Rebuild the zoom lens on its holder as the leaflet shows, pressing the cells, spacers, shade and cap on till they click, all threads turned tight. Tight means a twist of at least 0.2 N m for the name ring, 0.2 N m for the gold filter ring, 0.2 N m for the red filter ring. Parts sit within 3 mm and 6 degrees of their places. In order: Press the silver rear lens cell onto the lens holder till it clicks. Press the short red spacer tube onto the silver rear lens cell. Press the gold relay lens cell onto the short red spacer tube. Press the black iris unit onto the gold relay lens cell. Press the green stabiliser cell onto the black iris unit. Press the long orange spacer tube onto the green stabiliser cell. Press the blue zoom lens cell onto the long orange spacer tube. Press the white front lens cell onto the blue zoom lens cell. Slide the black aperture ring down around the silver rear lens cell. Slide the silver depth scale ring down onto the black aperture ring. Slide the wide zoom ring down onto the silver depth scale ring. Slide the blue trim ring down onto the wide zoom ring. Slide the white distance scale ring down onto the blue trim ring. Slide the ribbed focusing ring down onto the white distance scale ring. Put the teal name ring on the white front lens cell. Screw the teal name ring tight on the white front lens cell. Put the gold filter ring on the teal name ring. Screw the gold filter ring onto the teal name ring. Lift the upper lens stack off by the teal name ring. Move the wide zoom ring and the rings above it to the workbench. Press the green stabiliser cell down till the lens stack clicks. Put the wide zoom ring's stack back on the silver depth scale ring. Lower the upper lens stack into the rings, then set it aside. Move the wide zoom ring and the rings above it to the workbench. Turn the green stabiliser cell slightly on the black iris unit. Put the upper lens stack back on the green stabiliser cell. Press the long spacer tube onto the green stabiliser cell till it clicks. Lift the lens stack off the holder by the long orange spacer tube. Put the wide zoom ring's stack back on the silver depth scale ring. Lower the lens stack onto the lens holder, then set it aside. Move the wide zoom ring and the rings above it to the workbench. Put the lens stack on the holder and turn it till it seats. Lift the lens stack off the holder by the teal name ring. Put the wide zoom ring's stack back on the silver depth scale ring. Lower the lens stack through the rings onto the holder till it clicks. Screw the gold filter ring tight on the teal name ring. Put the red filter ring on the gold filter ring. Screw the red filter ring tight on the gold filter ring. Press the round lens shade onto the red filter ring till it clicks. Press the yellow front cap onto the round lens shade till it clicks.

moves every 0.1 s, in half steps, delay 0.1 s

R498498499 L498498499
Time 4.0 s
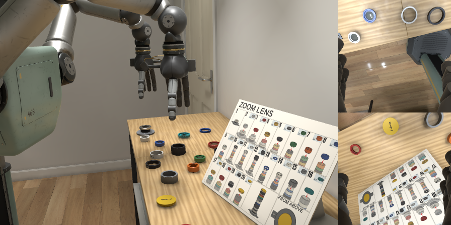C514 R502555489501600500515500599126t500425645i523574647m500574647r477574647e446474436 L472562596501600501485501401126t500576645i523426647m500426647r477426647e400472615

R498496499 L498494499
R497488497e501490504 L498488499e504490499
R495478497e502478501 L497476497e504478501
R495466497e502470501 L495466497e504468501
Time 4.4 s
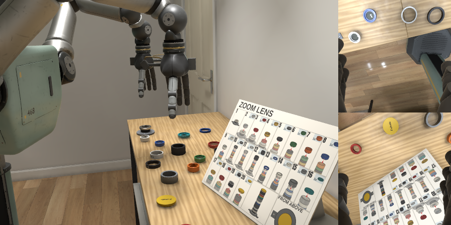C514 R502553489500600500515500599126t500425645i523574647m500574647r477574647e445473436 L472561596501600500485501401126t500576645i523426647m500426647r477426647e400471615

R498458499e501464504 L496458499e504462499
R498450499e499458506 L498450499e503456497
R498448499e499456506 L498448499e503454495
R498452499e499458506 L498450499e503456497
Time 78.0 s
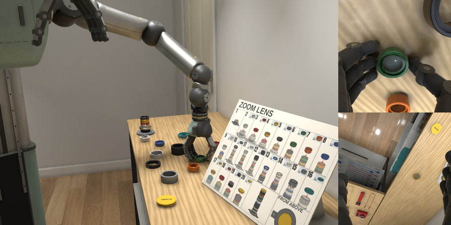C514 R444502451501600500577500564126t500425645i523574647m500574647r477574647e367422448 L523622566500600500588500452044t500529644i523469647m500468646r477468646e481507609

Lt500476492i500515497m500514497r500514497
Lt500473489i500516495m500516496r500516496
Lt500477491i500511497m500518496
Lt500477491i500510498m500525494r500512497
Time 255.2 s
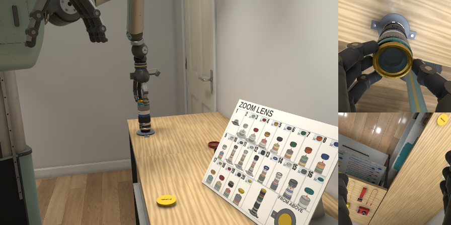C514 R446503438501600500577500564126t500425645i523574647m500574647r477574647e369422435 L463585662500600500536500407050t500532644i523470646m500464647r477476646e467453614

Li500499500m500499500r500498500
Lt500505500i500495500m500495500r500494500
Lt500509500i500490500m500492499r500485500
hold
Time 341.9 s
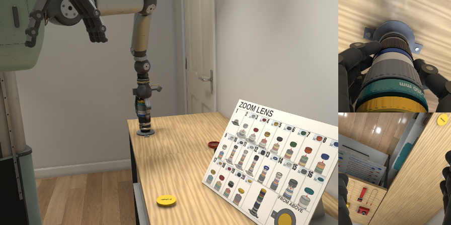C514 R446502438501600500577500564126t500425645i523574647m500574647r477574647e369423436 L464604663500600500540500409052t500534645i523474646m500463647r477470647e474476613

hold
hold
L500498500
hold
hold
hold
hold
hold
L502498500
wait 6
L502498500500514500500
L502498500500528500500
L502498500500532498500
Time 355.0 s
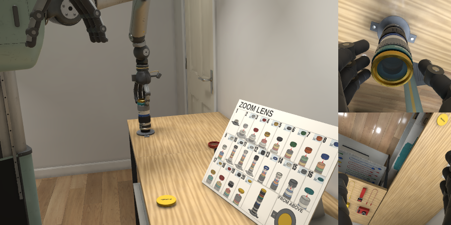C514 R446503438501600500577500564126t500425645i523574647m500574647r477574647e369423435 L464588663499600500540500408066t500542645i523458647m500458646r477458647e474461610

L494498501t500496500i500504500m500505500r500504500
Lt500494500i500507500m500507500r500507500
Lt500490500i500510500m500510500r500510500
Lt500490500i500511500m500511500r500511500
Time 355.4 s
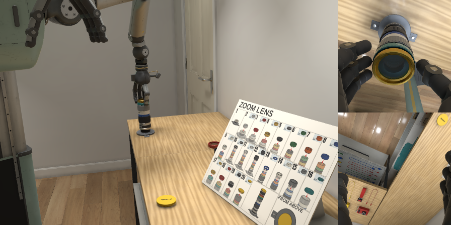C514 R446503438501600500577500564126t500425645i523574647m500574647r477574647e369423435 L463587663499600500540500408058t500538645i523462646m500462646r477462646e474462610

Lt500494499i500502500m500503500r500502500
Lt500485496i500504499m500509498r500505499
Lt500476493i500508498m500514497r500508498
Lt500476493m500516497r500509498
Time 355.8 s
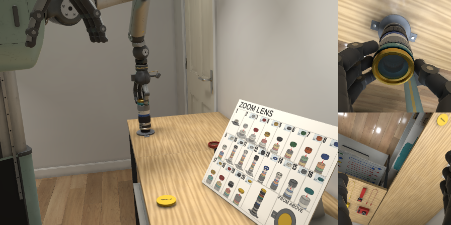C514 R446503438501600500577500564126t500425645i523574647m500574647r477574647e369423435 L463587663499600500540500408052t500534645i523470646m500464647r477470646e474461610

Lt500475492i500512497m500522495r500513497
Lt500475492m500523495r500514497
Lr500513497
Li500511498
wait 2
L498502499
L498506499
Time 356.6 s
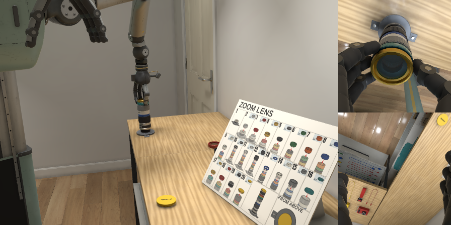C514 R446503438501600500577500564126t500425645i523574647m500574647r477574647e369423435 L463588663499600500540500408049t500531644i523472646m500464647r477471646e474462610

hold
L498504499500500498500
hold
hold
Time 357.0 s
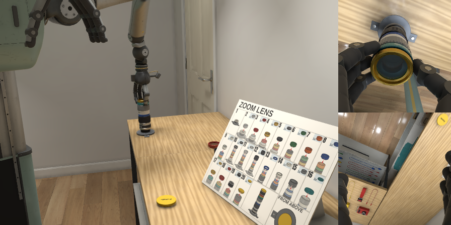C514 R446503438501600500577500564126t500425645i523574647m500574647r477574647e369423435 L463588663500600500540500408049t500531644i523472646m500464647r477471646e474462610

hold
hold
L497510497
L497514497
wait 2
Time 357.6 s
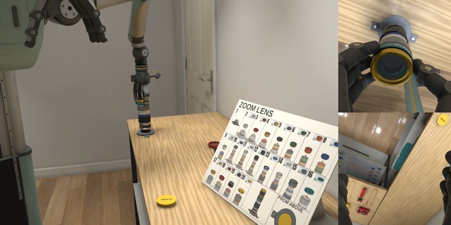C514 R446503437501600500577500564126t500425645i523574647m500574647r477574647e369423436 L463588663500600501540501408049t500531644i523472646m500464647r477471646e474462610

hold
hold
L497512497
hold
hold
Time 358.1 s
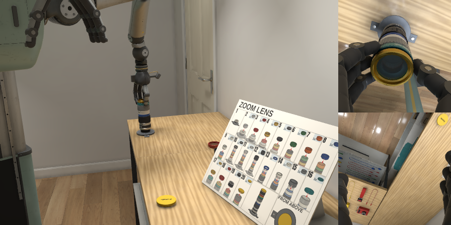C514 R446503438501600500577500564126t500425645i523574647m500574647r477574647e369423436 L463588663500600501540501408049t500531644i523473646m500464646r477471646e474462610

L497514497
L497516495
L497516495
hold
hold
Lt500474492m500519497r500511498
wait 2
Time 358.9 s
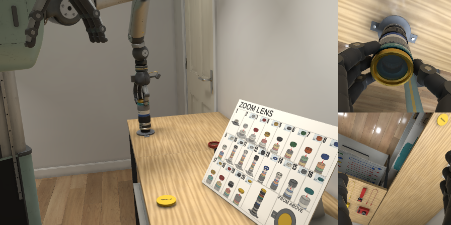C514 R446503438501600500577500564126t500425645i523574647m500574647r477574647e369423436 L463588663500600501540501408049t500531644i523473646m500464646r477471646e474462610

L497518495
L497520495
hold
L497520495
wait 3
L497512497
L498506499
L498498500
L498492500
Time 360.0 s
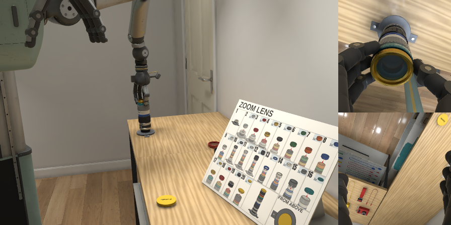C514 R446503438501600500577500564126t500425645i523574647m500574647r477574647e369423436 L463588663500600501540501408049t500531644i523473646m500464647r477471646e474462610

L498490500
L496488501
L496488499
L496486499
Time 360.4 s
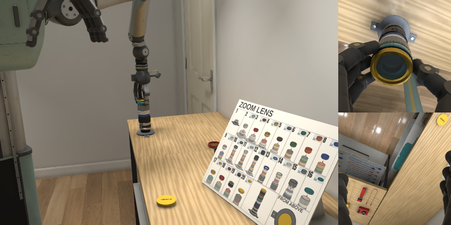C514 R446502438500600500577500564126t500425645i523574647m500574647r477574647e369423436 L464587663500600500540500408049t500530644i523472646m500463647r477471646e474461610

L498484500
L498482500
hold
L496494499
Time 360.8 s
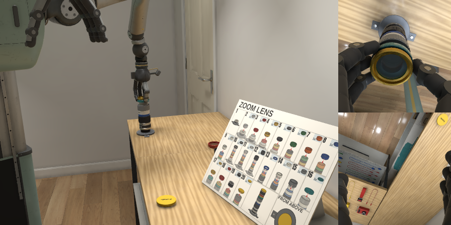C514 R446502438501600500577500564126t500425645i523574647m500574647r477574647e369423435 L464584663500600500540500408049t500530644i523472646m500463647r477471646e473459609

hold
hold
hold
L498488500
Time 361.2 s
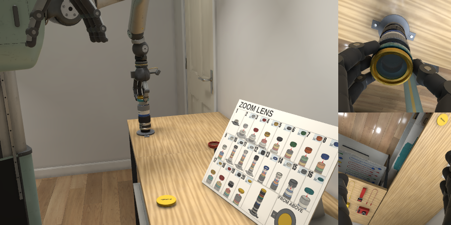C514 R446502438501600500577500564126t500425645i523574647m500574647r477574647e369423435 L464584663500600500540500408049t500530644i523472646m500463647r477471646e473459609

L498480500
L498472500
L496466499
L496462501
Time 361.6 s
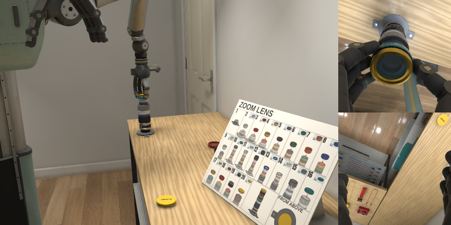C514 R446502438500600500577500564126t500425645i523574647m500574647r477574647e369423435 L464579663500600500540500408049t500530644i523472646m500463647r477471646e473456608

L496462501
L496466499
L498472499
L498478500
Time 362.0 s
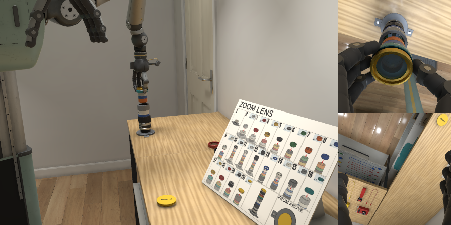C514 R446503438501600500577500564126t500425645i523574647m500574647r477574647e369423435 L464573663500600500540500408049t500530644i523472646m500463647r477471646e473451606

L496486501
L496492501
hold
hold
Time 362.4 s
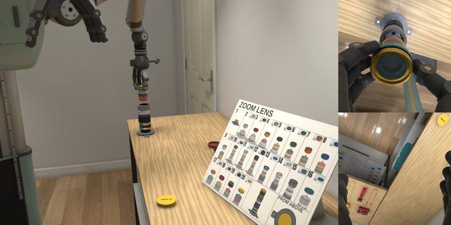C514 R446502438501600500577500564126t500425645i523574647m500574647r477574647e369423435 L464570663500600500540500408049t500530644i523472646m500463647r477471646e473449605

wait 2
L514496480
L533496459
L548496443
L556496433
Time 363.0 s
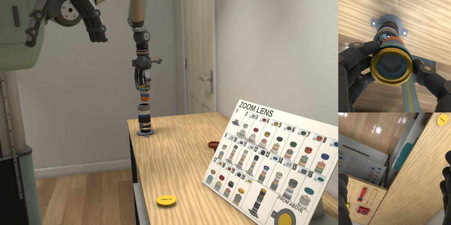C514 R446502438501600500577500564126t500425645i523574647m500574647r477574647e369423435 L467570659500600500540500408049t500530644i523472646m500463647r477471646e474446602

L558496433
L558498433
L557506435
L552518440
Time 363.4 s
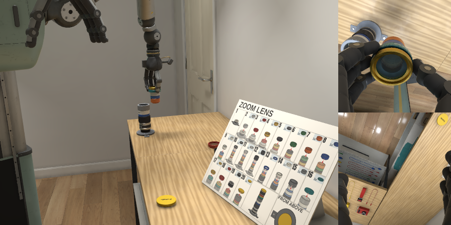C514 R446503438500600500577500564126t500425645i523574647m500574647r477574647e369423435 L481570644500600500540500408049t500530644i523472646m500463647r477471646e476439594

L537544456
L521570475
L508584490
L500586498
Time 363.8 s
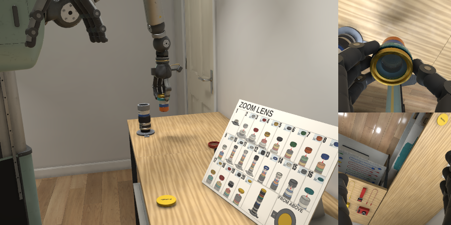C514 R446503438501600500577500564126t500425645i523574647m500574647r477574647e369422435 L490580634500600500540500408049t500530644i523472646m500463647r477471646e478443593

L496574501
L496564499
L496552499
L496544499
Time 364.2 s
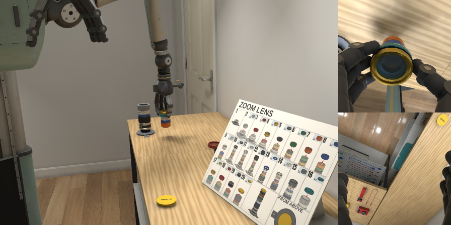C514 R446502438501600500577500564126t500425645i523574647m500574647r477574647e369422435 L490597634500600499540500408049t500530644i523472646m500463647r477471646e480456600

L498536500
L498530500
L498524500
L496518501
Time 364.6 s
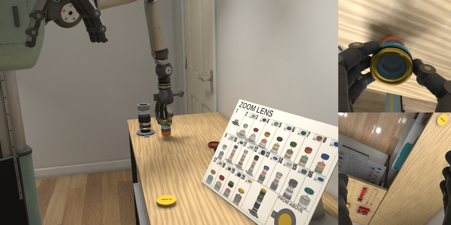C514 R446503438501600500577500564126t500425645i523574647m500574647r477574647e369423435 L490607634500600500540500408049t500530644i523472646m500463647r477471646e480464603

L496508499
L496500499
hold
hold
hold
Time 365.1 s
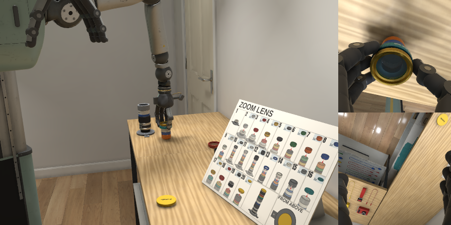C514 R446503438501600500577500564126t500425645i523574647m500574647r477574647e369423435 L490610634500600500540500408049t500530644i523472646m500463647r477471646e480467604

L498500500
L498502500
L498502500
L498502500
